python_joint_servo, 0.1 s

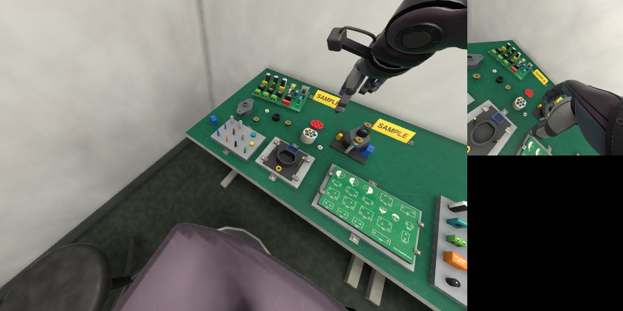R joints 141 22 -124 110 94 -61 84, 489 -28 1028, -1 0 -100, 100 -4 -1, 53, tips 13 9 106, 19 74 106, 5 77 105, -9 33 54, -18 32 49. Torso joints 546. Base. Camera 111 34 1254, 47 28 -84, 51 -86 0
arm.servo_j([2.463, 0.384, -2.158, 1.913, 1.643, -1.058, 1.469])
arm.gripper.move(0.053)
arm.move_thumb(0.013, 0.009, 0.106)
arm.move_index(0.019, 0.074, 0.106)
arm.move_middle(0.005, 0.077, 0.105)
arm.move_ring(-0.009, 0.033, 0.054)
arm.move_little(-0.018, 0.032, 0.049)
torso.move(0.546)
base.move(0.000, 0.000, 0.000)

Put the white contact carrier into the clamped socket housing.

arm.servo_j([2.351, 0.334, -2.217, 1.848, 1.529, -0.993, 1.526])
arm.gripper.move(0.070)
arm.move_thumb(0.013, -0.002, 0.105)
arm.move_index(0.020, 0.081, 0.105)
arm.move_middle(0.005, 0.081, 0.105)
arm.move_ring(-0.009, 0.034, 0.055)
arm.move_little(-0.018, 0.033, 0.050)
torso.move(0.547)
